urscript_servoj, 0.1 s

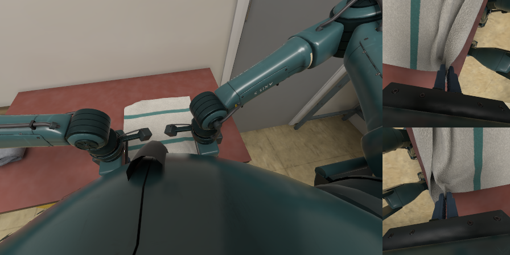R joints 96 29 -117 131 -102 68 13, 288 -90 231, 0 0 -100, 100 -1 0, 5. L joints 83 44 -105 134 72 -80 3, 291 136 232, 1 1 -100, -100 0 -1, 6. Torso joints 365. Base. Camera 99 -15 675, 55 -12 -83, -21 -98 0
servoj([1.6743, 0.5098, -2.0452, 2.2797, -1.7874, 1.1924, 0.2308]) # right
rq_move(244) # right
servoj([1.4475, 0.7645, -1.8304, 2.3470, 1.2523, -1.3983, 0.0507]) # left
rq_move(241) # left
set_torso([0.365])
set_base([0.000, 0.000, 0.0000])

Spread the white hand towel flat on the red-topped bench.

servoj([1.6704, 0.5119, -2.0410, 2.2796, -1.7642, 1.1916, 0.2205]) # right
rq_move(255) # right
servoj([1.4453, 0.7651, -1.8271, 2.3467, 1.2756, -1.3998, 0.0457]) # left
rq_move(244) # left
set_base([0.000, 0.000, 0.0002])
